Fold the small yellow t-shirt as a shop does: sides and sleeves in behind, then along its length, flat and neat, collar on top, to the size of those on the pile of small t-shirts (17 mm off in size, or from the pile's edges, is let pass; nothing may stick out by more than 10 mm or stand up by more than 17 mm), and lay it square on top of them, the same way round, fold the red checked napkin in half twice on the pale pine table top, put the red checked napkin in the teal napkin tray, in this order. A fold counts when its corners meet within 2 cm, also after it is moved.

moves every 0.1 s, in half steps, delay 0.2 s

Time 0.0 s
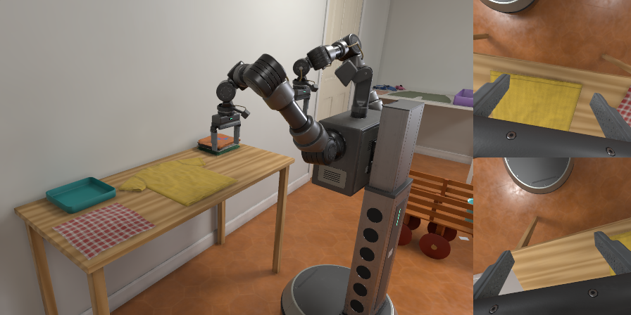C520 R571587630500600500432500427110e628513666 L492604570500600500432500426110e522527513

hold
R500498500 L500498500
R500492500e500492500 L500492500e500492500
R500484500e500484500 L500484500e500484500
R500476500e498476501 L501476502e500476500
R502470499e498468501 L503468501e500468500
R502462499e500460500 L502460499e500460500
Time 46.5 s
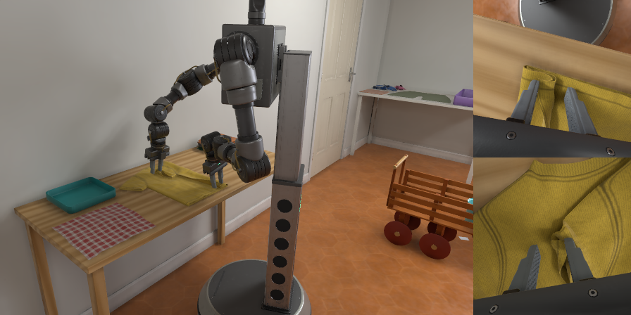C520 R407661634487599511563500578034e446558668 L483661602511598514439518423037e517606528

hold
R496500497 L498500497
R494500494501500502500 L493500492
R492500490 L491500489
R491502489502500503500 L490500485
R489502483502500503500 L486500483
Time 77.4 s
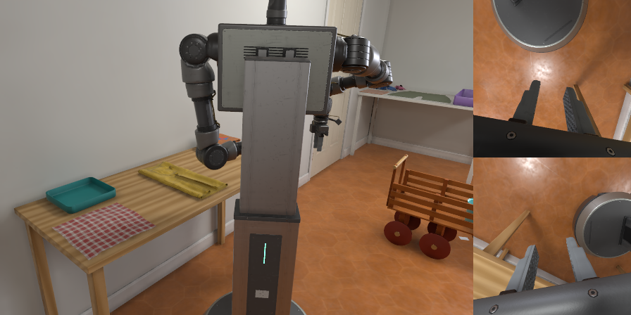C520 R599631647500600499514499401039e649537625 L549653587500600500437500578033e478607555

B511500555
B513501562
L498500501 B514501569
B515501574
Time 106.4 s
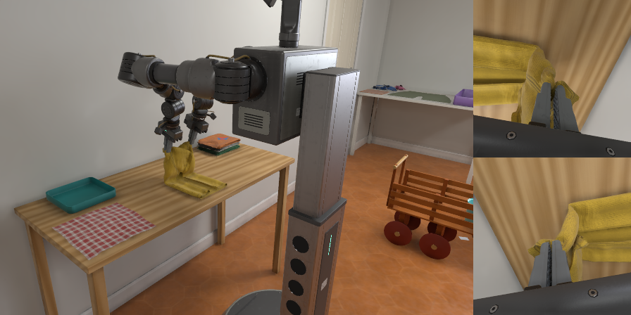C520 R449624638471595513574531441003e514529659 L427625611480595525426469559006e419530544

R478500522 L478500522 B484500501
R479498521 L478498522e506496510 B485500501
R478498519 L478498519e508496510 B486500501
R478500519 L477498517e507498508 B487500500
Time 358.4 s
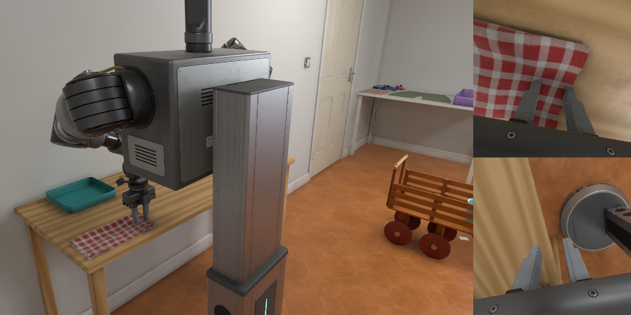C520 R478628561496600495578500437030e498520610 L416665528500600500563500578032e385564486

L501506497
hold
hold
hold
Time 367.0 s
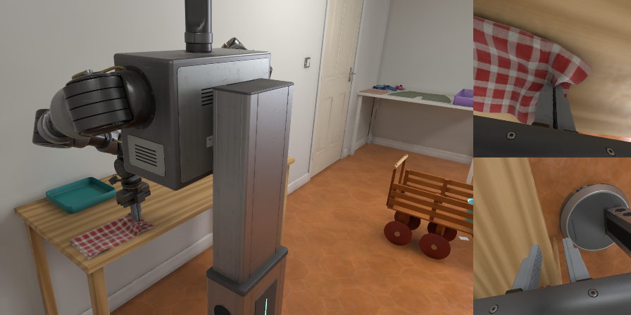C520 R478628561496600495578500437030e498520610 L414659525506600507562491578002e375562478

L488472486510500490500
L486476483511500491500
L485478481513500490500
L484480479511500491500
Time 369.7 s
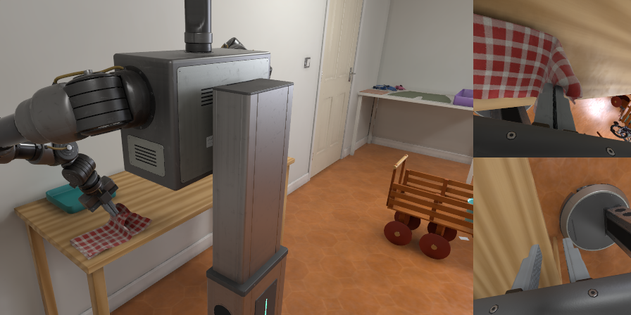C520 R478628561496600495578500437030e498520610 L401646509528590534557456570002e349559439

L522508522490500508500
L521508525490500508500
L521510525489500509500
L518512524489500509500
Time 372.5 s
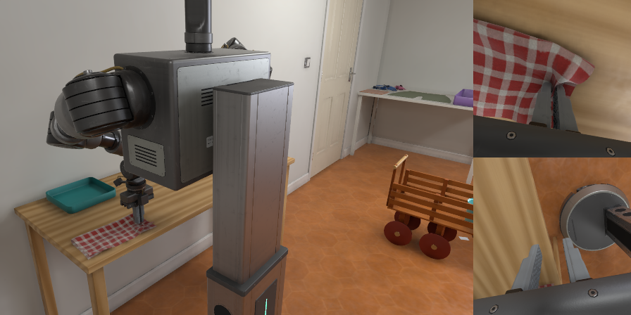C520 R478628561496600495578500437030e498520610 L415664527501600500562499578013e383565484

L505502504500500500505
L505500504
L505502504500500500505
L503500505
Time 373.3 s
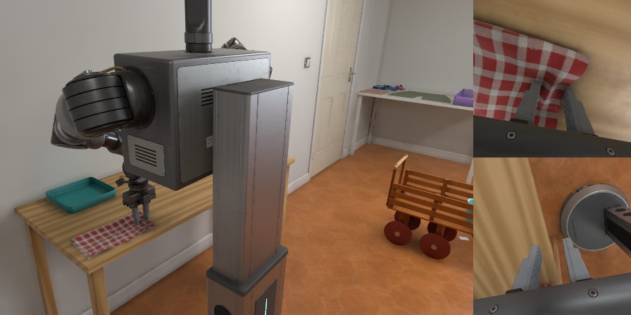C520 R478628561496600495578500437030e498520610 L417665529501600500562499578032e386565486

hold
hold
L500494500
L500488500502500499500
L499480498
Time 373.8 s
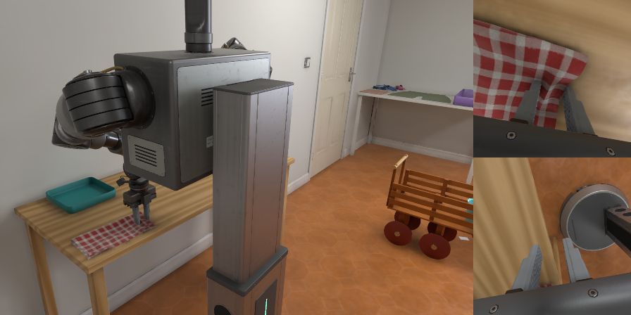C520 R478628561496600495578500437030e498520610 L417665529501600500562499578032e386565486

L498476497503500498503
L495472496505502497500
L492472490509502495506
L485472481511500491500e444484460
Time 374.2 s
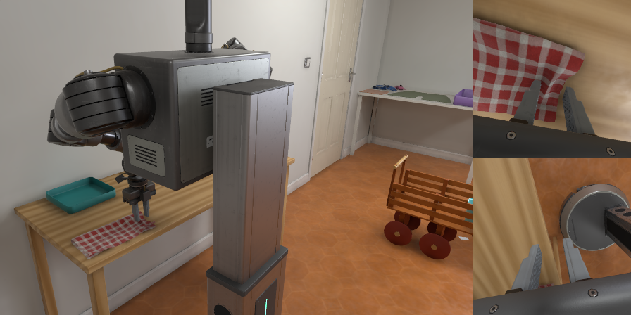C520 R478628561496600495578500437030e498520610 L417660529502600503563496578035e382562484

L475470471514500488505e427482442
L462470457517500486500e416484423
L457472448517500486504e414490406
L452476442517500486500
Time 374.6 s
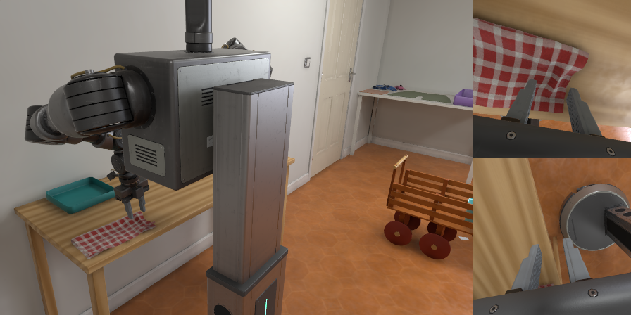C520 R478628561496600495578500437030e498520611 L412654523509599513562484577043e368559473

L451480440517500486505
L452486442516500487500
L454492446516500487506
L455498447516500487500
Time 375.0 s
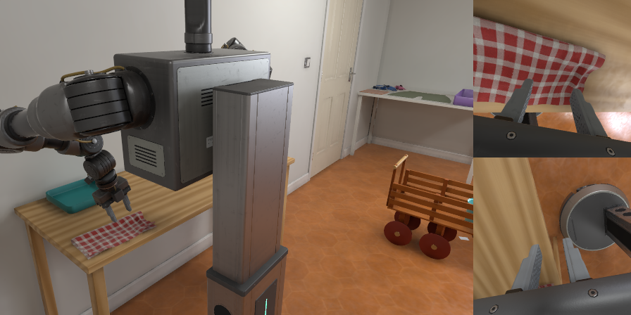C520 R478628561496600495578500437030e498520611 L402650511519595524560469574052e353559451

L457502448516500487507
L457504448516500487500
L457506446516500487506
L455508447516500487500e492502399
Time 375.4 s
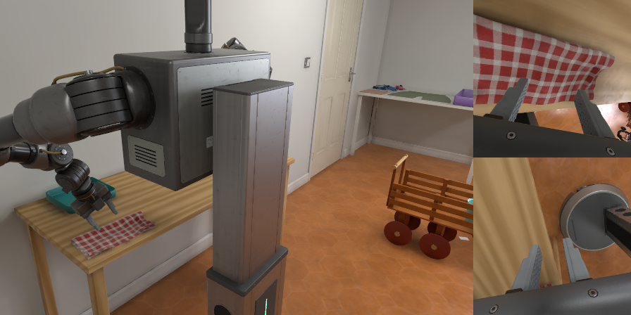C520 R478628561496600495578500437030e498520610 L393650501527590535556456570065e346560427

L456510449516500487504e498500410
L459514452514500488500e502502421
L463516454513500490504
L467514461511500491500
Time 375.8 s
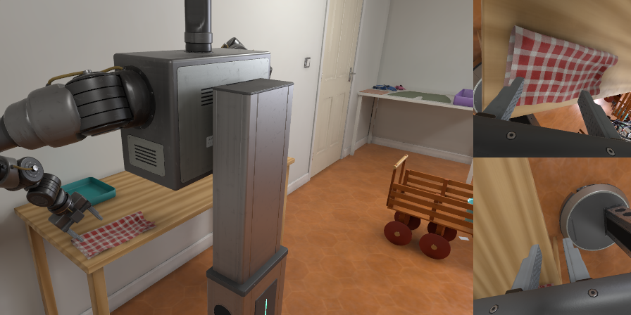C520 R478628561496600495578500437030e498520611 L384652490535583544552444565075e346561409

L473514467510500492500
L480510477508500493500
L486508483505500497500
L491504491
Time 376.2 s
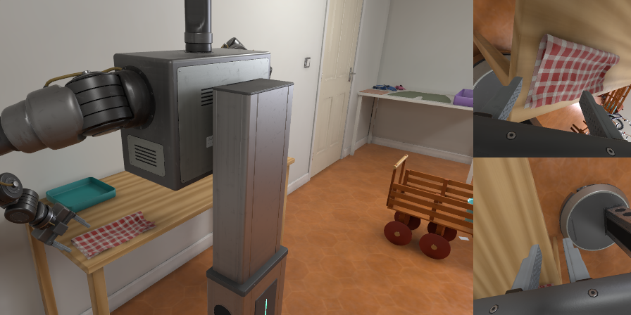C520 R478628561496600495578500437030e498520610 L378654483540577549549437560079e347562399

hold
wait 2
L501500497 B500500499
R503500501 B500500497
R505500502500502500500 L500500496 B500500494
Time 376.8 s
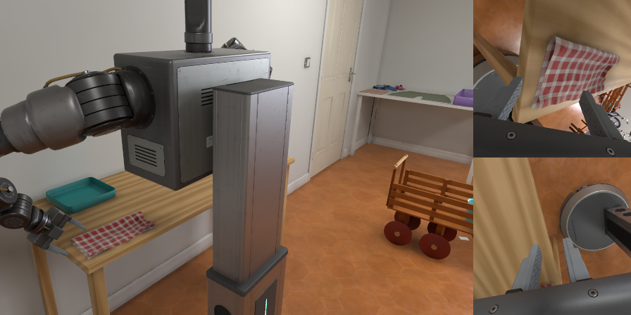C520 R478628561496600495578500437030e498520610 L377655482540577550549436560079e347562398

R508502502 L500500496499498498500 B500500492
R508502502500502500500 L498500492 B500500490
R508502502500502500500 L496500489500496500500 B500500488
R505500502 L497500486 B500500486
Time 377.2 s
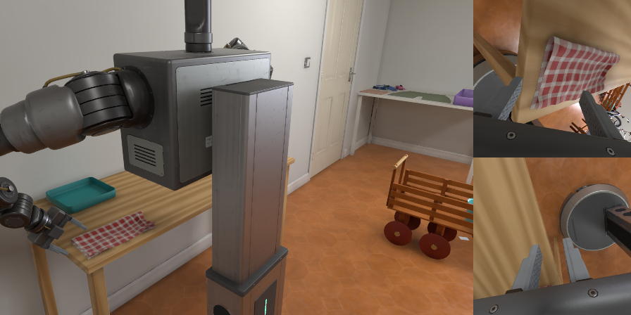C520 R481628561496600495576500435030e504520611 L377655483541577550549436559079e346562400

R505500502499502498500 L497500481500496500500 B500500484
R507502501 L496500480500494500500 B500500482
R507502501498502501500 L494500476500494500500 B500500481
R505502502 L494498473500494500500 B500500480
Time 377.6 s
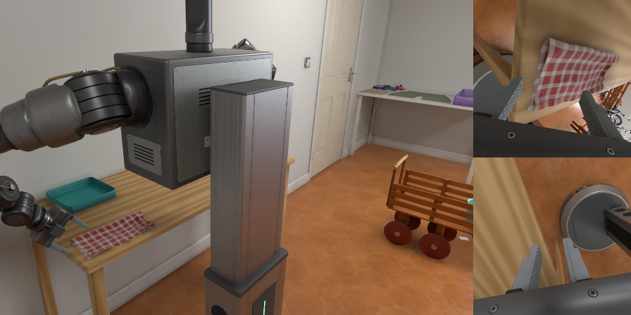C520 R487628562496600495572499431030e513521610 L378655485541577549550436558079e344562402

R504500500500502500500 L493498472500492500500 B500500479
R504500500 L491500468500490500500 B500500478
L491502466500492500500 B500500477
R503500501 L491500466502492499500 B500500477
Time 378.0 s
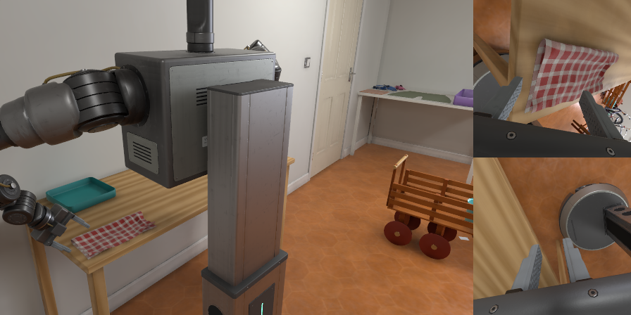C520 R495629562495600495567499426030e525521608 L378655486542577548550436558079e342561405

R503502501500502500500 L491500466500490500500 B500500476
L491498464500490500500 B500500476
R502500499 L493500463500490500500 B500500476
L489500460500490500500 B500500476
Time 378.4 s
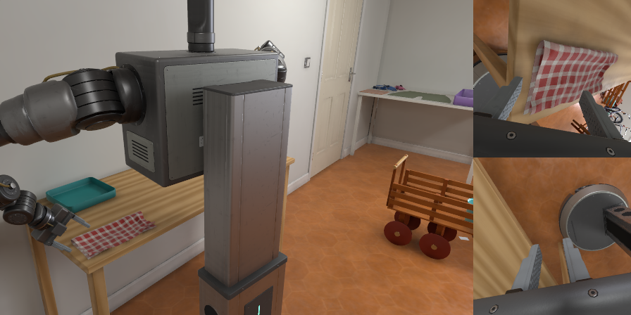C520 R503629561495600495561499421030e536522605 L378655487542577548551436558079e339559407

L489500463500490500500 B500500476
L490500465500492500500 B500500477
R498500501 L491500464500492500500 B500500478
L491500464500490500500 B500500479
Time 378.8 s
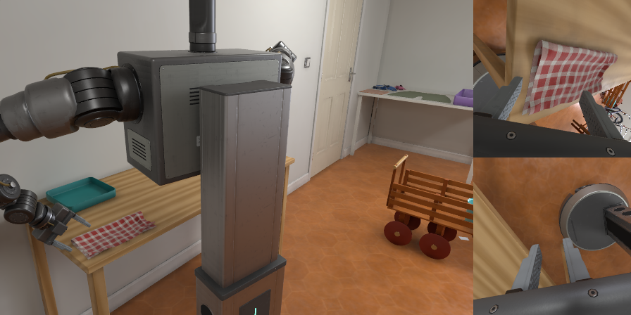C520 R510629560495600496555499417030e547522601 L378655487542577548551436558079e337558409

R496498500500498500500 L491500464500490500500e503486469 B500500481
L490500465500492500500 B500500482
R496498500 L491500468500492500500 B500500484
R496500500500498500500 L492500470500492500500 B500500485
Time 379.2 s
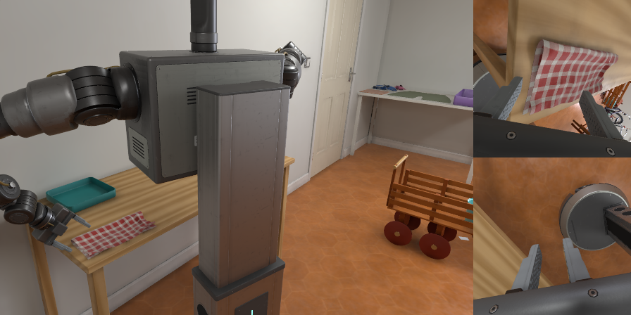C520 R516629558495600496551499414030e555521597 L378655486542577549551436558079e335555412

R494500501 L494500473500494500500 B500500487
R496498500 L494500476500494500500 B500500489
R494498501500498500500 L496500480500494500500 B500500492
R493498499 L495500482 B500500494
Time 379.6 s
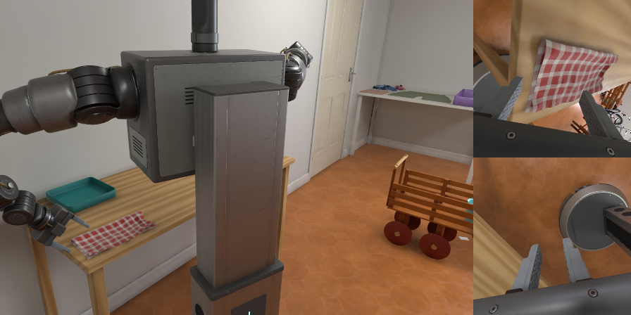C520 R520629557495600496548499412030e559521595 L378655485541577549550436558079e334554412

R491498500503498501500 L497500486500496500500 B500500496
R493498499 L496500489 B500500497
R494498501500498500500 L497500490
R496498500 L499500494500498500500
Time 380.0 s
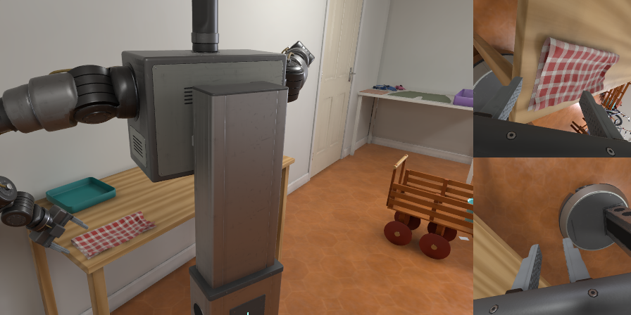C520 R520628557494600497547500412030e558521595 L377655484541577549549436559079e334553412

R496500500500498500500 L500500496
hold
L499500498
R500500500
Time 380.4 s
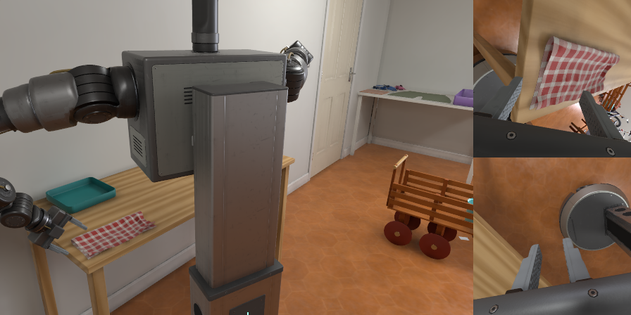C520 R519628556494600497548500412030e557521595 L377655483540577550549436560079e334552411

hold
hold
L500508500
L500516500
L502526499
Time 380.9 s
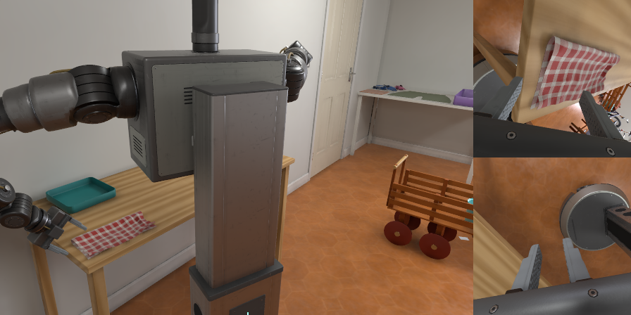C520 R519628556494600497548500412030e557521595 L377656482540577550549436560079e335553411

L500532500
L502538499
L500538500
L502538499
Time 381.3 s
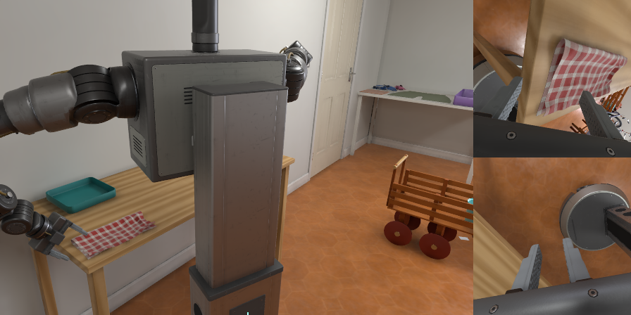C520 R519628556494600497548500412030e557521595 L377662483540577550549436559079e335557414

L500536500
L500530500500498500500
L500520500
L502510499
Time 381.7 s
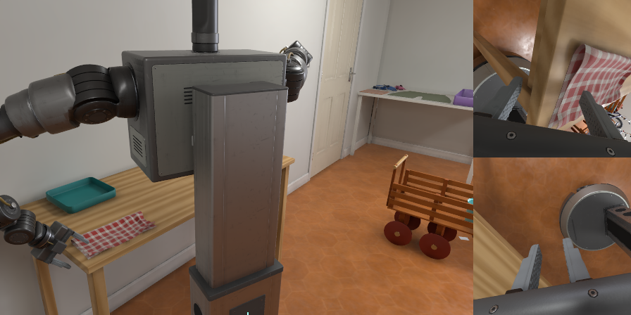C520 R519628556494600497548500412030e557521595 L377669482540577550548436560079e336562417

hold
L500500500
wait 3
L500502500
hold
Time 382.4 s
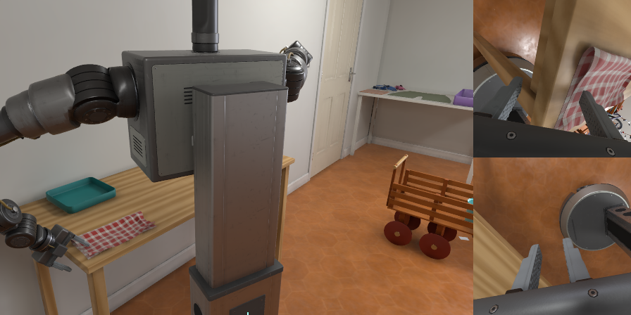C520 R519628556494600497548500412030e557521595 L377671482540577550548436560079e336563417

L500502500
L500502500
L500504500
hold
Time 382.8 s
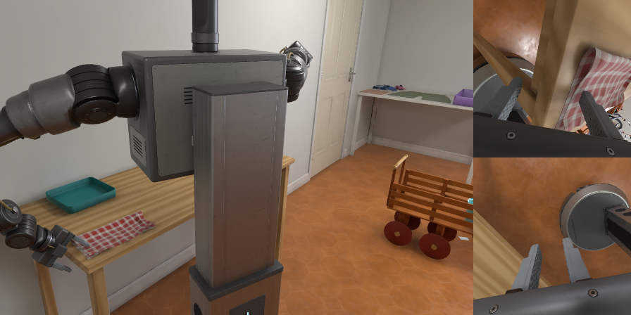C520 R519628556494600497548500412030e557521595 L377671482540577550548436560079e336563417

L502502499
hold
hold
hold
L500502500
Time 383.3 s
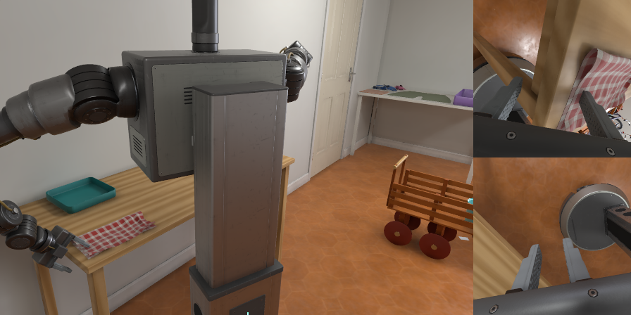C520 R519628556494600497548500412030e557521595 L377672482540577550548436560079e337564417

hold
L500502500
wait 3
L499504498
L498502497
L494502494
L493502492
L492502490
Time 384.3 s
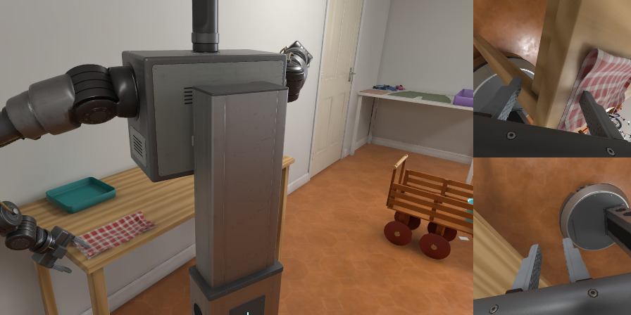C520 R519628556494600497548500412030e557521595 L377672482540576550548436560079e337564417

L492504490
L492502490
L492502490
L492502490
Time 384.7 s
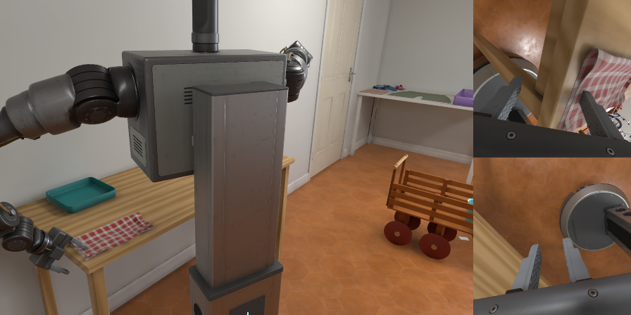C520 R519628556494600497548500412030e557521595 L376672480540576551548435560079e337563416

L493504492
hold
L498502497
hold
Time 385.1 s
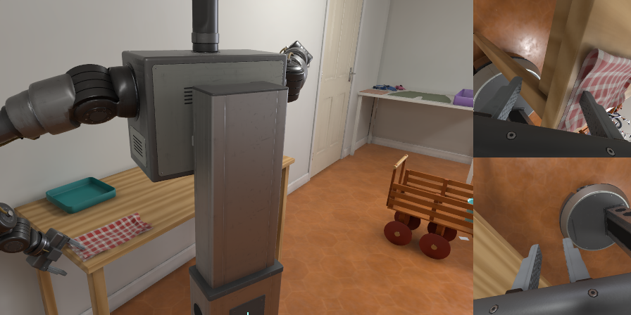C520 R519628556494600497548500412030e557521595 L375672479540576551548435559079e337563415

hold
hold
L498502497
L495502496
L493502492
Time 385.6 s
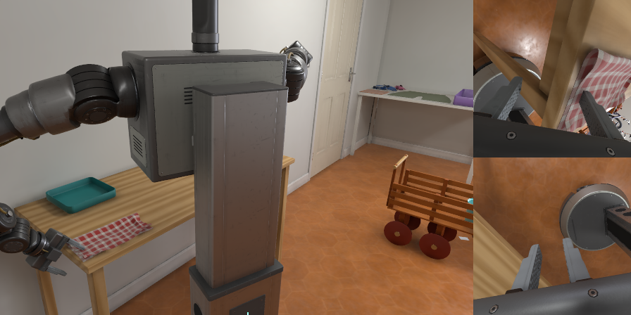C520 R519628556494600497548500412030e557521595 L375672479540576551548435560079e337562415

L492502490
L491502489
L490502487
L489502488
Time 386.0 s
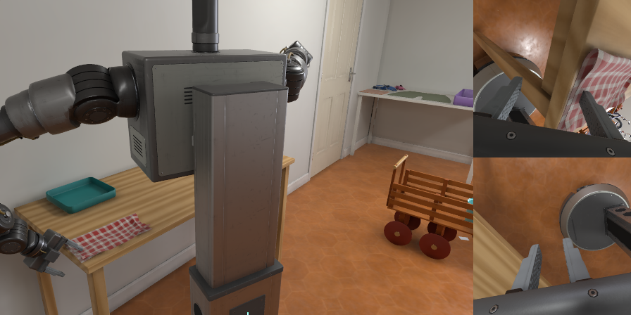C520 R519628556494600497548500412030e557521595 L373672477540576551548435560079e337562414

L489502488
L489502488
L490502487
L491502489
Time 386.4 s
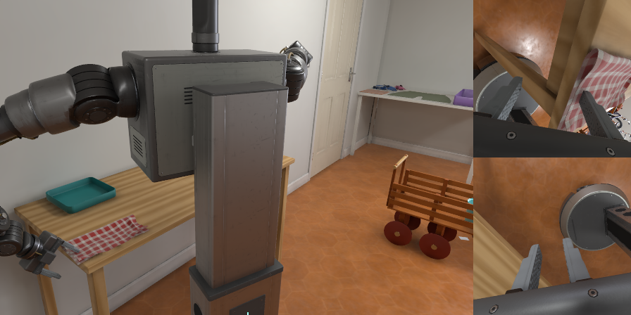C520 R519628556494600497548500412030e557521595 L371672475540576550548435560079e337561413

L493502492
L495502496
hold
hold
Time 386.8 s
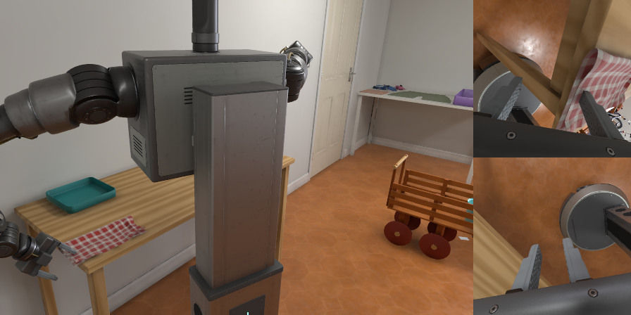C520 R519628556494600497548500412030e557521595 L370672474540576551548436560079e337560412

L499502498
hold
L500500500500500500500
L500498500504500495500
L501496502510502492492
L503496505514502488500
L507494508519500485483
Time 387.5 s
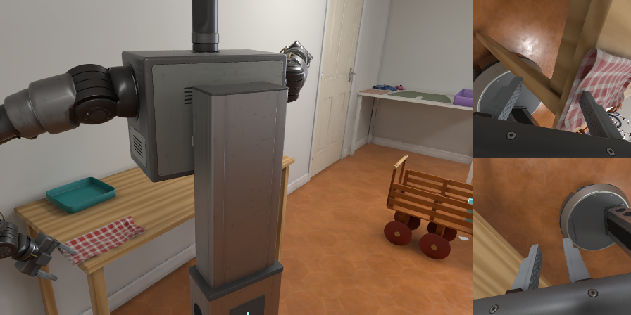C520 R519628557494600497548500412030e557521595 L370672473542575552547433558079e337561411

L507492508522500481500
L506492506523500480490
L505492509524500482500
L507492508523500483490
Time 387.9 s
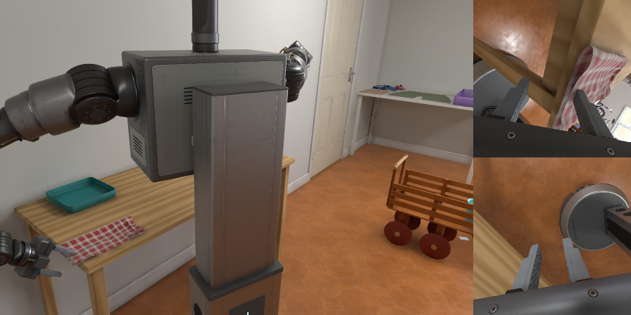C520 R519628556494600497548500412030e557521595 L371670475550562561539422548055e339566411

L507490508521500484500
L506490506517500486490
L505490504515498490500
L505490504511498491490
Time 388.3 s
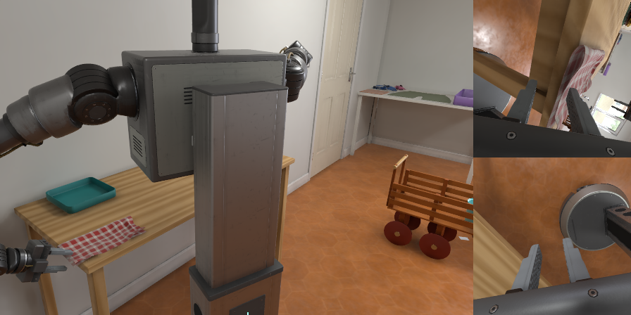C520 R519628556494600497548500412030e557521595 L372668476556546569529411535035e342572411

L504490503506500494500
L502490503503500498491
L502490503
L502490503500500500488
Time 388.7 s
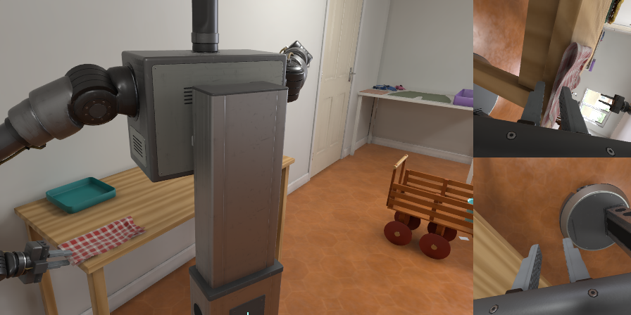C520 R519628556494600497548500412030e557521595 L373666477558538572524407530015e343574410

L502494503
L501496502
L501500502
L500500500
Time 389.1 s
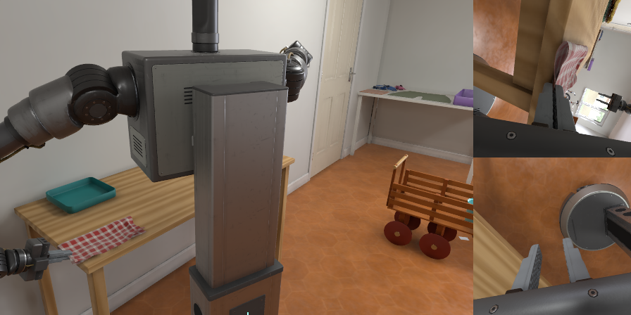C520 R519628556494600497548500412030e557521595 L374665478558537572523407529002e343573410

hold
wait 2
L500498500498500501500
L500494500496500505500
L500492500492500507500
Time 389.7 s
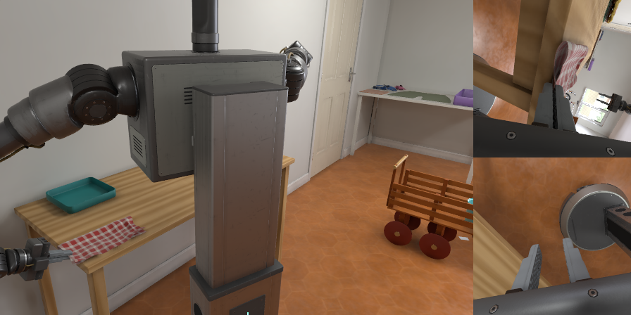C520 R519628556494600497548500412030e557521595 L374665478558538572524407529002e342572410

L503490501490500508500
L501488502490500510500
L504486503488500511500
L504482503484500513500
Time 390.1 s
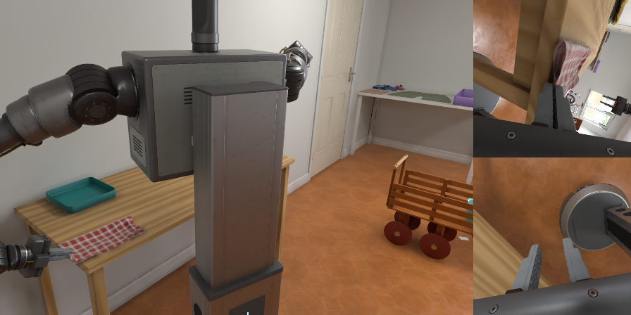C520 R519628556494600497548500412030e557521595 L374663478556544570528410534002e340567409

L505480504483500514500
L506478506482500517500
L509478509480502518500
L511476512478502519500
